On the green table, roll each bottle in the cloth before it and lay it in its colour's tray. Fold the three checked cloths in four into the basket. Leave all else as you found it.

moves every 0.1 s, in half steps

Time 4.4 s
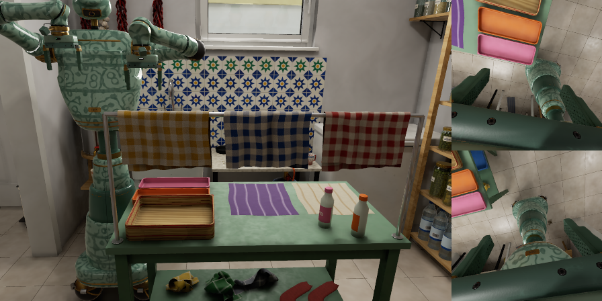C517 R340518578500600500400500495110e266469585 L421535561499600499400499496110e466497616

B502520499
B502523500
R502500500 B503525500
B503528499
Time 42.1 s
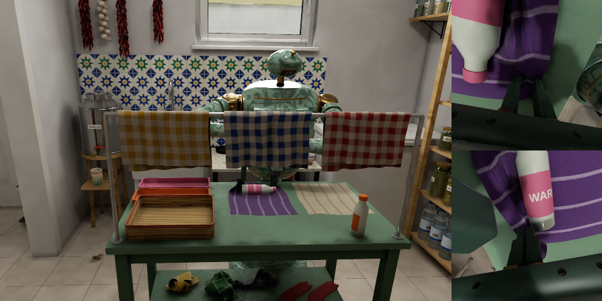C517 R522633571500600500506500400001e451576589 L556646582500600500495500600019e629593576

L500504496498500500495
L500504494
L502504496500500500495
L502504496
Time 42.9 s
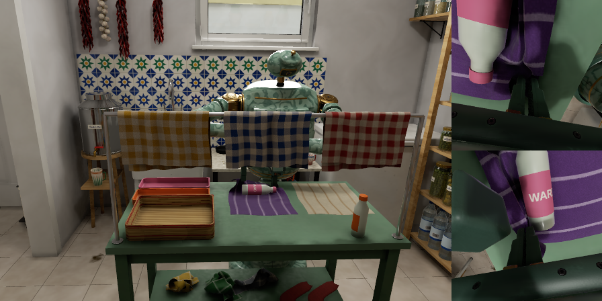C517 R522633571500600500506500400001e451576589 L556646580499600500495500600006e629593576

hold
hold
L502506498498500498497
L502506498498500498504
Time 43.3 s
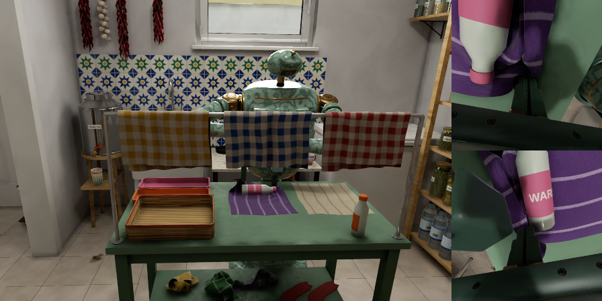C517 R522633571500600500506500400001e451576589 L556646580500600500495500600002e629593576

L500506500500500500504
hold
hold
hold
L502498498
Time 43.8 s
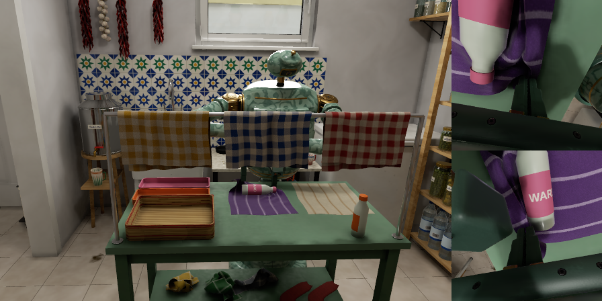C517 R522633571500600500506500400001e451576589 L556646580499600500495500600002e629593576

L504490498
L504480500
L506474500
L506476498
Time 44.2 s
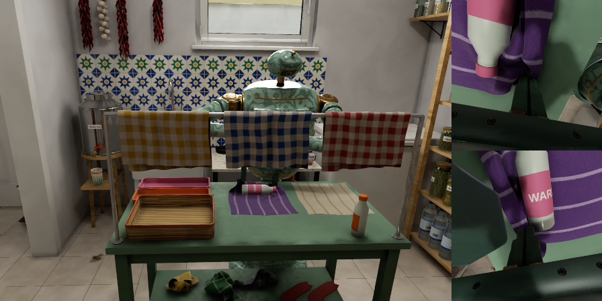C517 R522633571500600500506500400001e451576589 L557643579500600500495500600002e630590575

L506478496
L506478494
L509480491
L511480487
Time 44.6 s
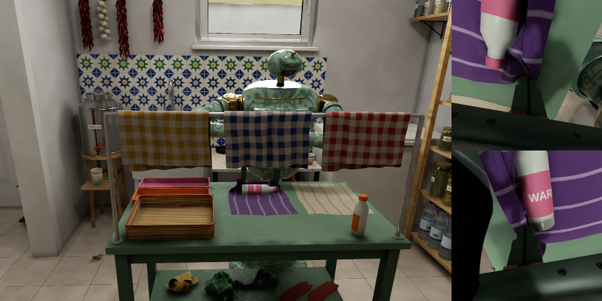C517 R522633571500600500506500400001e451576589 L558638578500600500495500600002e631586574

L511482485
L511484483e510494499
L511484483e510496499
L511488487
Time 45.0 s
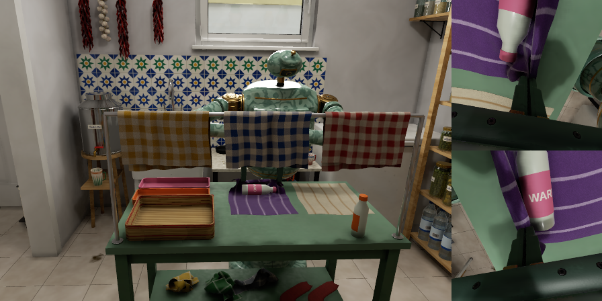C517 R522633571500600500506500400001e451576589 L561634574499600500495500600002e634584573

L509490489
hold
hold
hold
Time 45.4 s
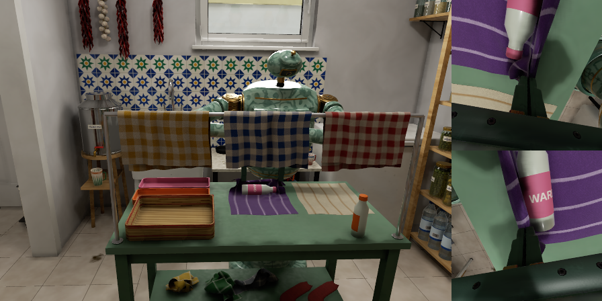C517 R522633571501600500506500400001e451576589 L562633573499600500495500600002e635583573

R498498494 L500498496
R499498488 L499498490
R499498484 L497498484
R500496480 L497496482
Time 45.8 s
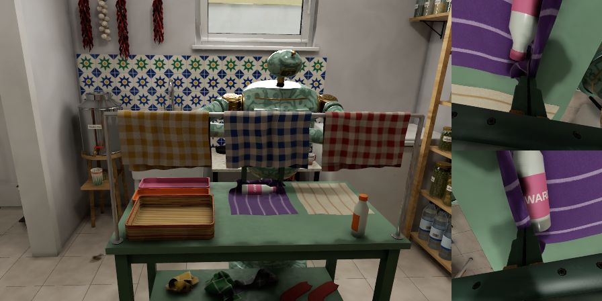C517 R523632569500600500506500400001e452576588 L561633570499600500495500600002e634583573

R500496480 L497496482
R502496480 L497498482
R502498480 L499498482
R501500482 L501498482
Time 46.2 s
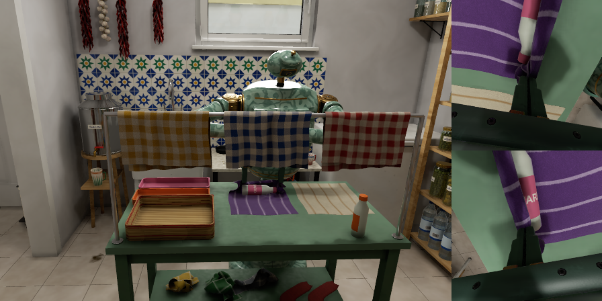C517 R523632564500600500506500400001e453576587 L561632566500600500495500600002e633582573

R501500482 L501500482
R499500482 L502502480
R499500482 L501502482
R501502482 L501502482
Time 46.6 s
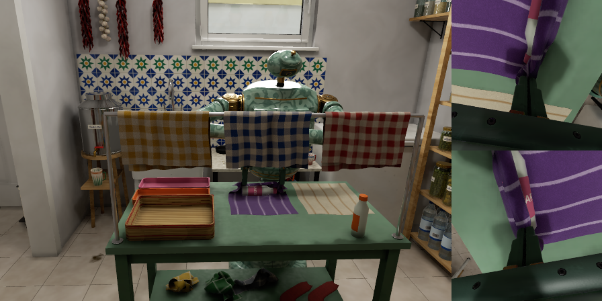C517 R523632560500600500506500400001e455576586 L561632562500600500495500600002e633583573

R501502484 L501502484
R501502484 L501502484
R501504484 L501502484
R499506484 L501504484
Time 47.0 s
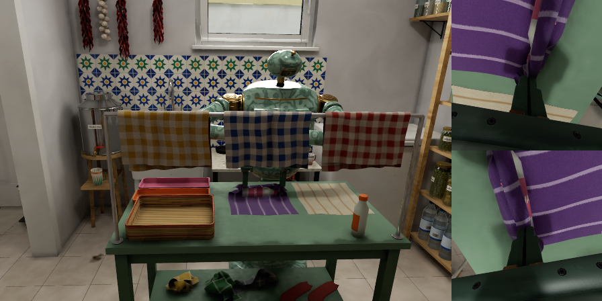C517 R523633556500600500506500400001e456576585 L561633558500600500495500600002e632583573

R499508484 L501508484
R501508484 L501510484
R501510486 L501510486
R501510488 L501508486e496512506
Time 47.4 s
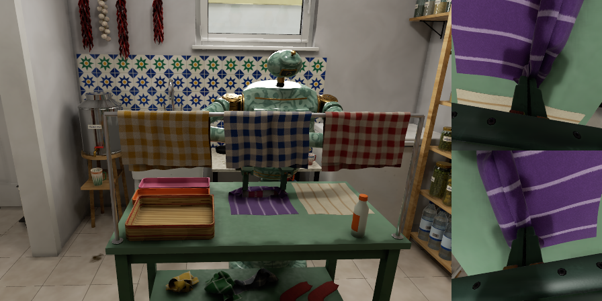C517 R523635552500600500506500400001e457578584 L561635554500600500495500600002e632585573

R501508490 L501506490e496512504
R500508494 L502506494
R500506498 L502504496
hold
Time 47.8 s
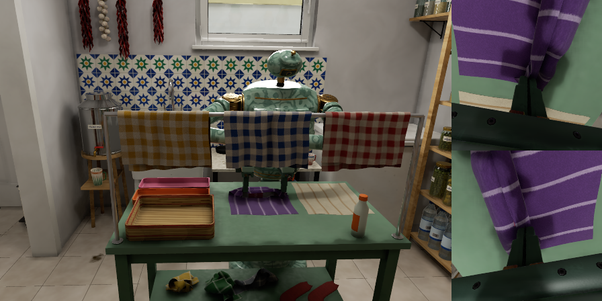C517 R524636550500600500506500400001e458578583 L562637552499600500495500600002e631587574

L500498500
hold
hold
hold
hold
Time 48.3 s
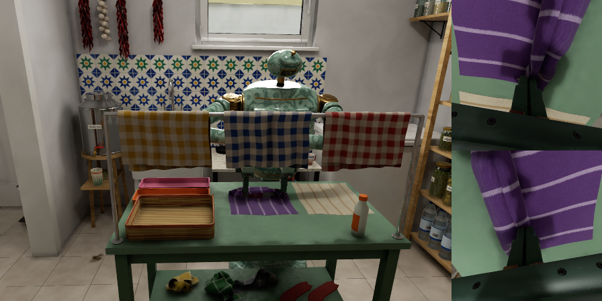C517 R524636550500600499506499400001e458578583 L562636552500600500495500600002e631586574

hold
R500504498 L500502496
R499506492 L501504490
R499508488 L501504486
R501508488 L499506486
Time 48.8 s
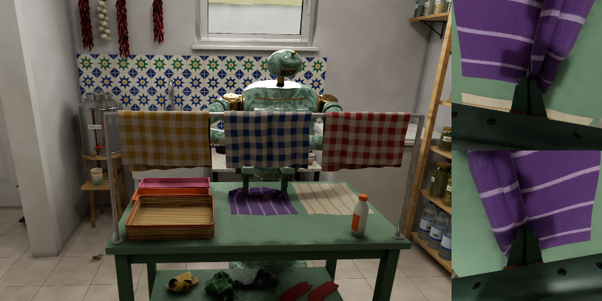C517 R524637548500600500506500400001e459579583 L562637550500600500495500600002e630587574

R501506486 L499506486
R501504486 L499506486
R501504488 L501504488
R501502490500500500510 L501502492
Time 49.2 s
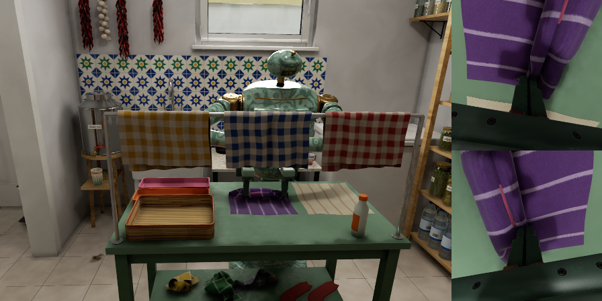C517 R524638545500600500506500400001e461580582 L561639547500600500495500600002e629588574

R499500490 L500500496
R499498492500500500515
R500496496 L500500500
R500494498
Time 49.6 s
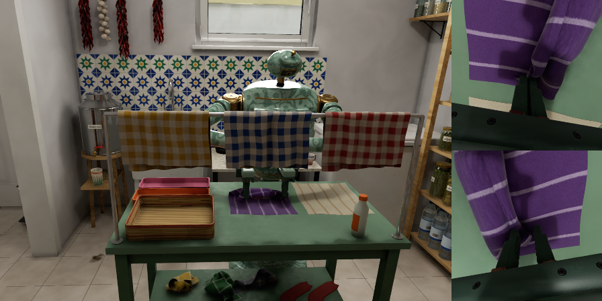C517 R524638543500600500506500400022e461580581 L561639546500600500495500600002e629588574

R502490498
R502482500
R502474504
R504470504
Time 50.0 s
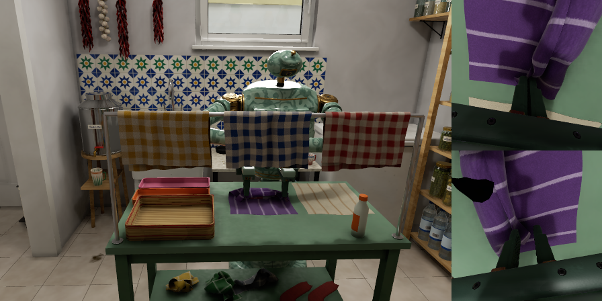C517 R524634543500600500506500400022e461578581 L561639546500600500495500600002e629588574

R506474504
R506482506
R509490513
R510496521
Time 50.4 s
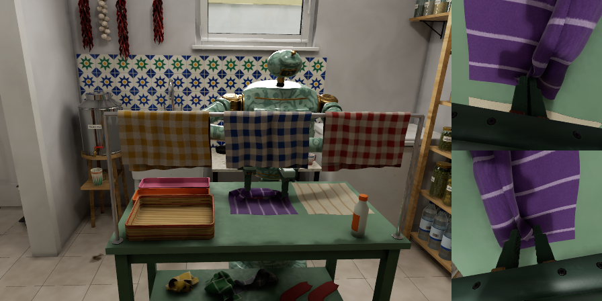C517 R525631544500600500506500400022e461575580 L561639546500600500495500600002e629588574

R514500531
R517502537
R519500540
R517500539
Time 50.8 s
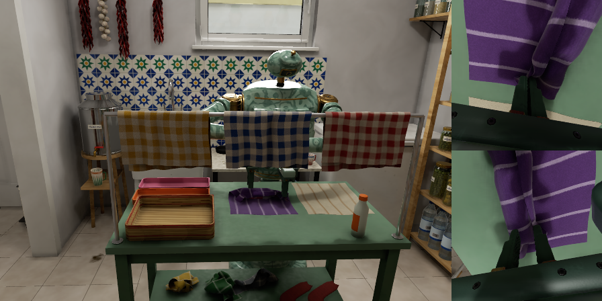C517 R529631552500600500506500400022e461575580 L561639546500600500495500600002e629588574

R513500535
R510500527
R507500515
hold
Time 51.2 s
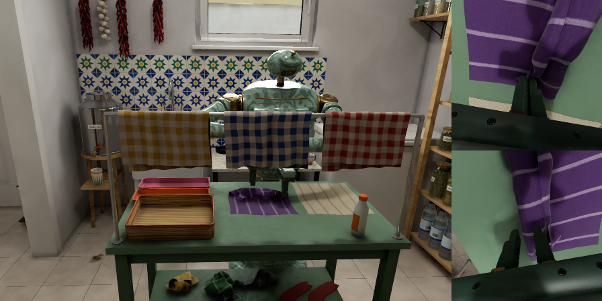C517 R531631558500600500506500400022e461575580 L561639546500600500495500600002e629588574

R500500502
hold
hold
R502504500
R502508498
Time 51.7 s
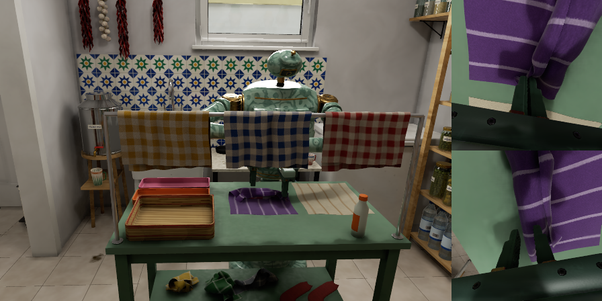C517 R531632558500600500506500400022e462575580 L561639546500600500495500600002e629588574

R502510498
R502512498 L500498502500500500510
R502510498 L500498500
R502508498 L500500496500500500513
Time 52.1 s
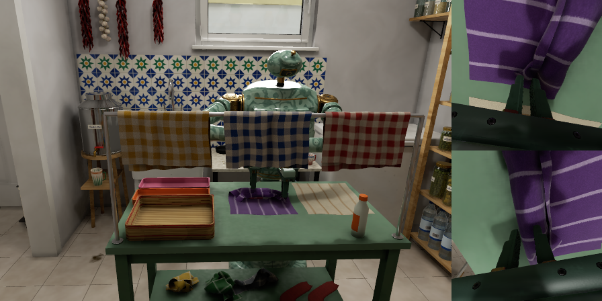C517 R532634557500600500506500400022e462577580 L562639546500600500495500600024e629588574

L500500496
L500498498
L502490498
L504480500500500500504
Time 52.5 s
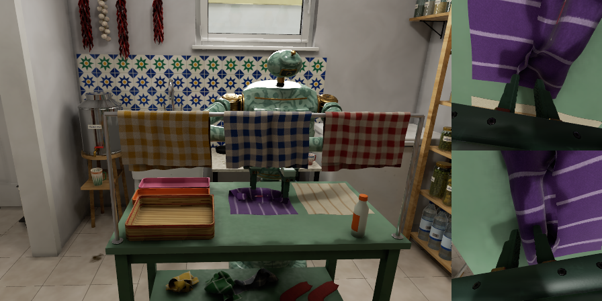C517 R532635557500600500506500400022e462577580 L562638545500600500495500600028e629587574

L506470500
L510462501
L512460501
L514466501500500500506
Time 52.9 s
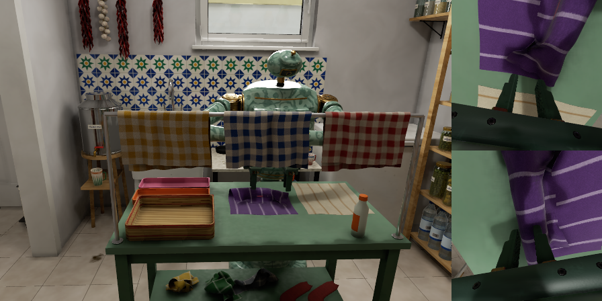C517 R532635557500600500506500400022e462577580 L564631545500600500495500600028e631582572

L520474502
L528480502500500500504
L540484503
L550484504500500498504
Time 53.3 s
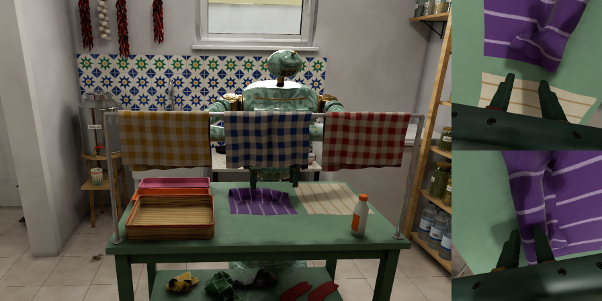C517 R532635557500600500506500400022e462577580 L571626545499600500495500600042e638579572

L556486502e550496508
L558488502502500500504e551500512
L556490504
L552490504500500500504
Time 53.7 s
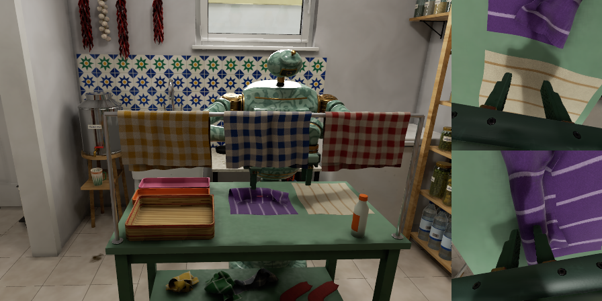C517 R532635557500600500506500400022e462577580 L584623546500600500495500600050e649578575

L542492503
L532492502
L518496501
hold
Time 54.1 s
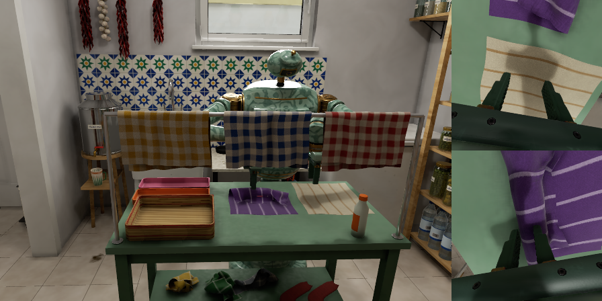C517 R532634557500600500506500400022e462577580 L590622546499600500495500600050e655577576

hold
hold
R500502496
R501504492 L500498500
R501504492
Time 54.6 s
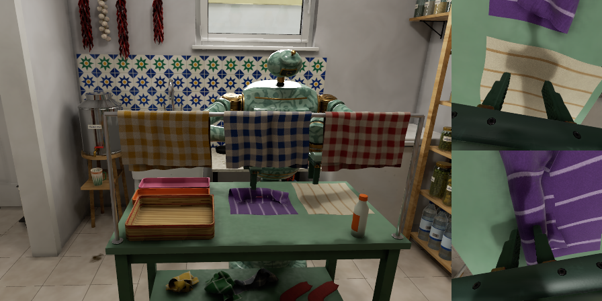C517 R532635556500600500506500400022e463577580 L590622546500600500495500600050e655577576

R501504490
R499504486
R499504484
R501502484
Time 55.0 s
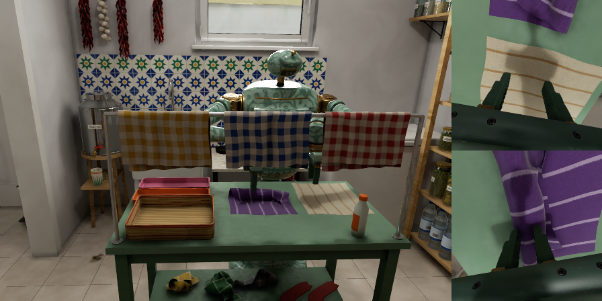C517 R532635553500600500506500400022e464578579 L590622546500600500495500600050e655577576

R501502482
R502500480
R502500480e508508497
R500500478
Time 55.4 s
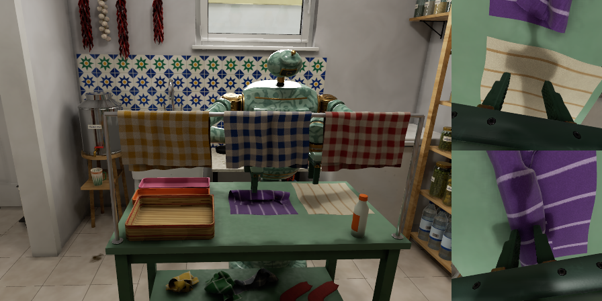C517 R532635549500600500506500400022e465578578 L590622546500600500495500600050e655577576

R500502478
R500502478
R500504480
R500504480
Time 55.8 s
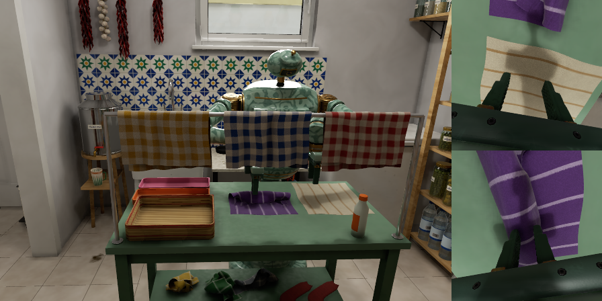C517 R533634544500600500506500400022e467578577 L590622546500600500495500600050e655577576

R499506482
R499506482
R499506484
R499506484
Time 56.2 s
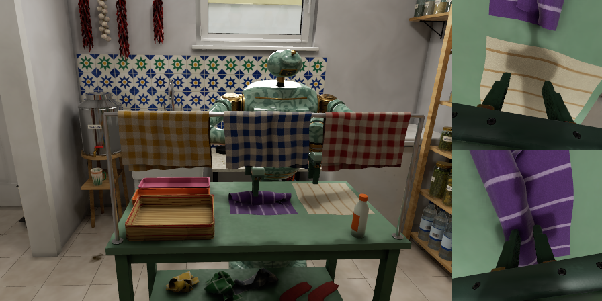C517 R533634540501600501506501400022e469579576 L590622546500600500495500600050e655577576

R499506486
R501506490
R498506494
R498506496
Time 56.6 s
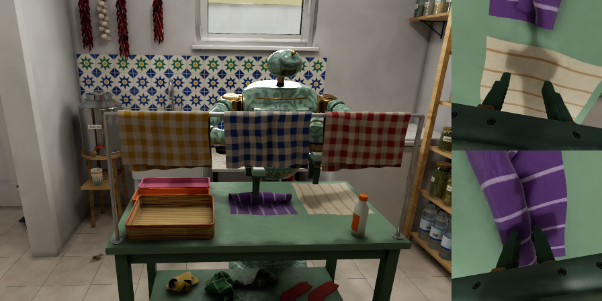C517 R533634537501600501506501400022e470579575 L590622546500600500495500600050e655577576

hold
hold
R500506502
hold
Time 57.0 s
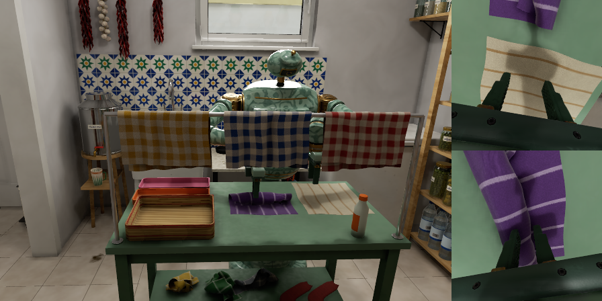C517 R533634537501600500506500400022e470579575 L590622546500600500495500600050e655577576

hold
hold
hold
hold
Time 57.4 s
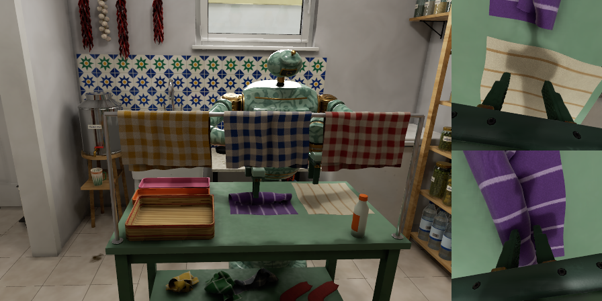C517 R533634537501600500506500400022e470579575 L590622546500600500495500600050e655577576

hold
hold
hold
hold
hold
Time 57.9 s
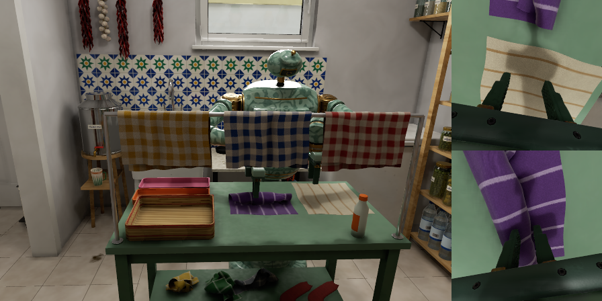C517 R533634537501600500506500400022e470579575 L590622546500600500495500600050e655577576

hold
hold
hold
hold
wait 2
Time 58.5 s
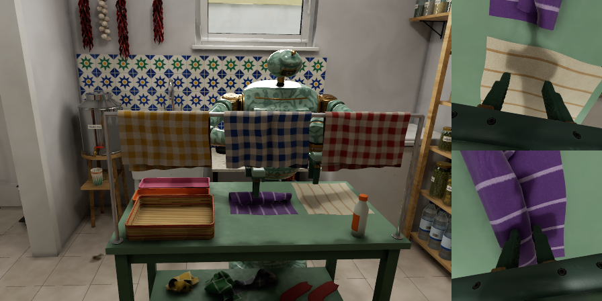C517 R533635537500600500506500400022e470579575 L590622546500600500495500600050e655577576

R500494504
R500486504
R500484506
R499486508
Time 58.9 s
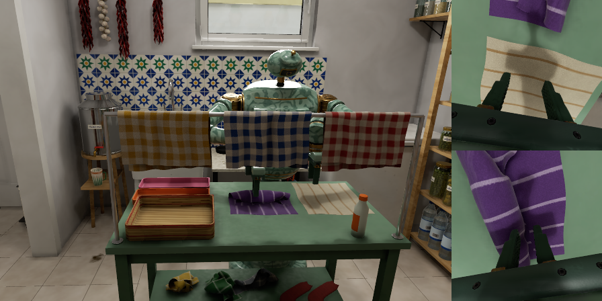C517 R533633538500600500506500400022e470578575 L590622546500600500495500600050e655577576

R499492514
R498496520
R498498528
R499498534
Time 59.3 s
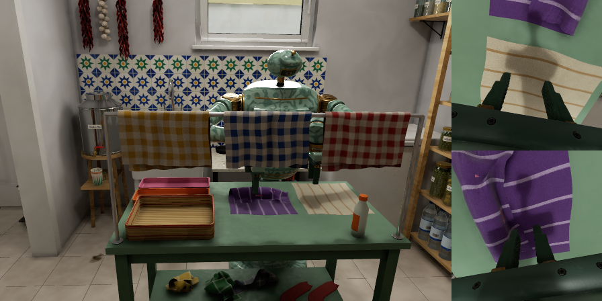C517 R532632542500600500506500400022e468577576 L590622546500600500495500600050e655577576

R500498532
R500498524
R499500514
hold
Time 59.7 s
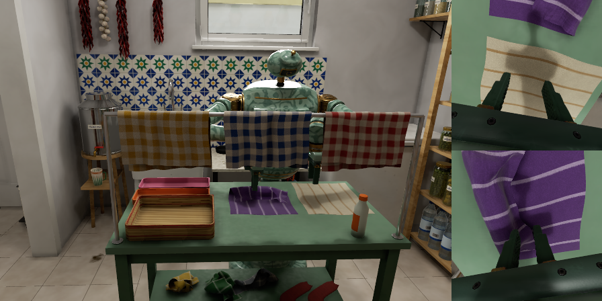C517 R532632547500600500506500400022e466576577 L590622546500600500495500600050e655577576

hold
hold
R500498502500500494500 L481502509500500506496
R498498504501500486500 L461504517499500512500
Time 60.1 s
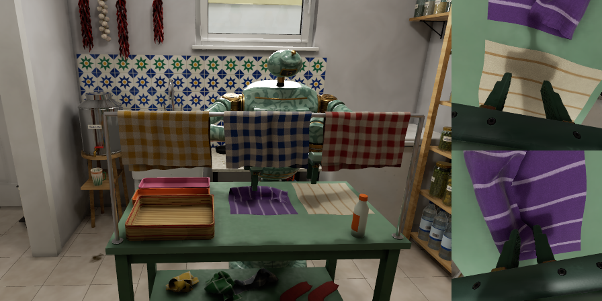C517 R532632547504600500506500400022e465577578 L587622547496600500495500600046e655578576

R493498508501500482500 L448504522499500516495
R491496507501500484503 L440504528499500516500
R491496507499500484500 L436504529499500516496e474528498
R489496507499502482500 L434506529499500516500e470532500
